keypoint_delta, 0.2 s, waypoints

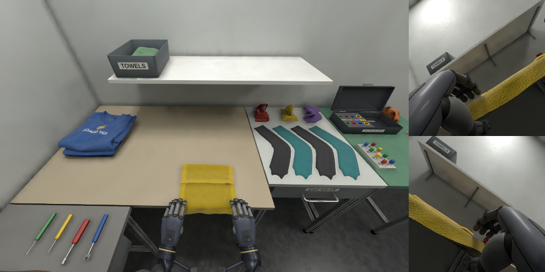R 119 666 272, -12 45 88, -6 -89 45, 48, tips 15 15 124, 21 78 125, 4 79 125, -13 79 122, -28 81 109. L -89 671 274, 16 45 88, -8 89 -45, 48, tips 15 -15 124, 21 -78 126, 4 -78 125, -13 -79 122, -27 -81 109. Base. Head 0 43. Camera 665, 0 68 73, 100 0 0

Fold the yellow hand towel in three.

R500496502t500500500l501499500 L500493502500502500500502500t500500500i500500500r500500500l500500500 B499500500 E501500
